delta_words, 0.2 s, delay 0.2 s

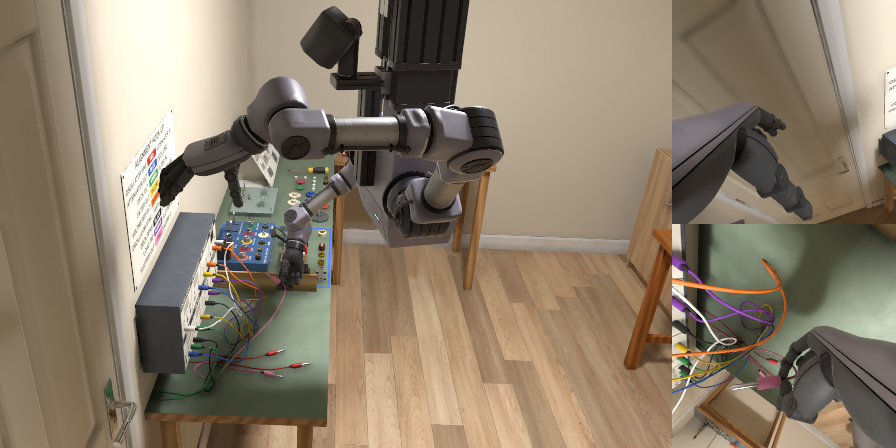R -126 1149 1754, -11 4 -99, -12 99 6, 0, tips 13 37 108, 21 51 110, 5 45 63, -12 43 56, -28 40 51. L -204 483 1004, -17 98 14, 98 16 9, 96, tips 15 12 123, 26 -105 124, 5 -106 125, -16 -106 122, -40 -102 103. Base. Camera 2103, 2 47 88, 100 -4 0

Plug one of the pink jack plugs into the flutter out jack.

R near 2 open 1t503506497i499494496m500500500r500499500l500499501 L up 1 near 1 tipaway 0 B495477500
